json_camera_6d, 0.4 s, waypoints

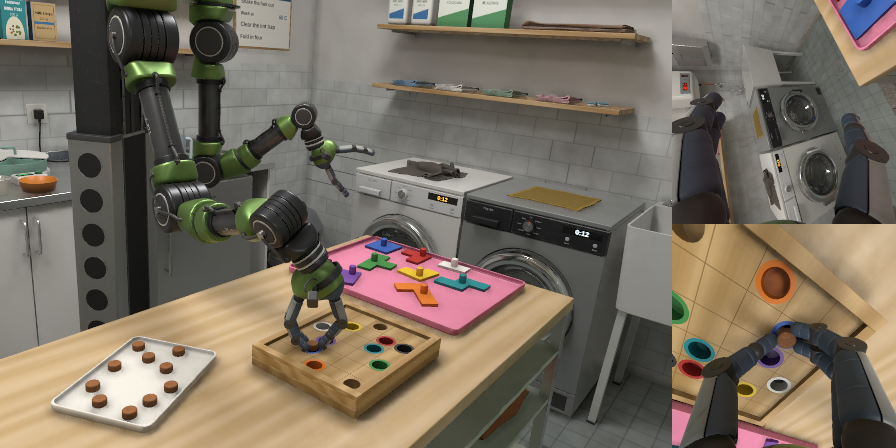R -39 208 1020, -7 95 29, -100 -6 -3, 15, tips 0 -16 144, 12 16 145, -12 17 145. L 64 -157 1749, 86 47 17, -50 83 24, 126, tips 0 75 145, 12 -74 147, -12 -74 147. Base. Camera 548, 7 -95 -29
{"right": {"position": [-0.039, 0.208, 1.020], "rotation": [0.012, 0.296, -0.955, -0.998, -0.059, -0.031], "gripper": 0.015, "thumb": [0.000, -0.016, 0.144], "index": [0.012, 0.016, 0.145], "middle": [-0.012, 0.017, 0.145]}, "left": {"position": [0.064, -0.157, 1.749], "rotation": [0.030, 0.293, -0.956, -0.504, 0.830, 0.238], "gripper": 0.126, "thumb": [0.000, 0.075, 0.145], "index": [0.012, -0.074, 0.147], "middle": [-0.012, -0.074, 0.147]}, "base": [0.000, 0.000, 0.000]}

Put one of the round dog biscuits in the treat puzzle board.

{"right": {"position": [-0.043, 0.196, 1.017], "rotation": [0.012, 0.296, -0.955, -0.998, -0.059, -0.031], "gripper": 0.044, "thumb": [0.000, -0.031, 0.145], "index": [0.012, 0.031, 0.146], "middle": [-0.012, 0.029, 0.147]}, "left": {"position": [0.065, -0.157, 1.749], "rotation": [0.030, 0.293, -0.956, -0.504, 0.830, 0.239], "gripper": 0.126, "thumb": [0.000, 0.075, 0.145], "index": [0.012, -0.074, 0.147], "middle": [-0.012, -0.074, 0.147]}, "base": [0.000, 0.000, 0.000]}
